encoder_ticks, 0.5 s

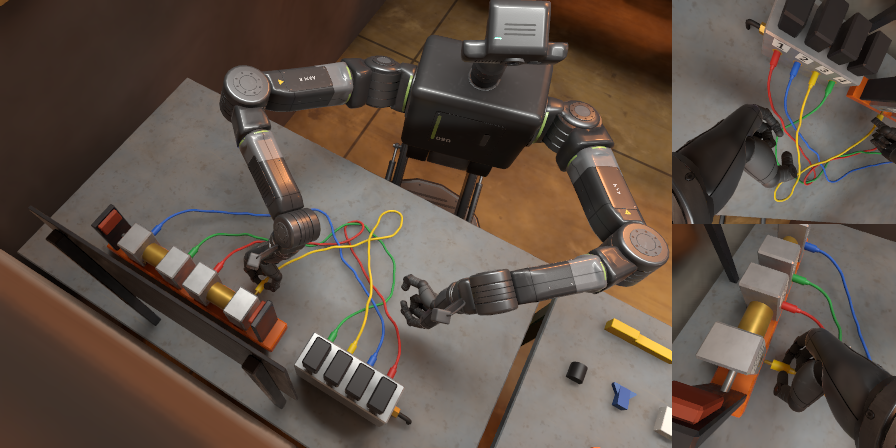R joints 124 52 -120 100 -101 86 -15, 558 -345 898, 46 19 -87, -28 -90 -34, 3, tips 17 34 106, 19 57 107, 6 46 62, -10 44 55, -23 42 51. L joints 106 24 -85 83 -68 73 -77, 511 -51 985, -43 -76 -48, -56 -18 81, 14, tips 17 -26 107, 18 -68 108, 6 -43 74, -10 -41 66, -21 -39 60. Torso joints 196. Base. Camera 854 -111 1943, -43 -11 -90, -29 96 2
3458,2635,685,3187,898,3032,1877,3,17,34,106,19,57,107,6,46,62,-10,44,55,-23,42,51,3255,2318,1075,2990,1272,2876,1173,14,17,-26,107,18,-68,108,6,-43,74,-10,-41,66,-21,-39,60,196,0,0,2048

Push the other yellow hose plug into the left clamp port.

3447,2619,691,3144,909,3026,1843,1,19,46,100,21,46,101,6,45,63,-10,43,56,-22,42,51,3254,2317,1075,2987,1272,2876,1171,14,17,-26,107,18,-68,107,6,-44,73,-10,-41,66,-21,-39,60,196,0,0,2048
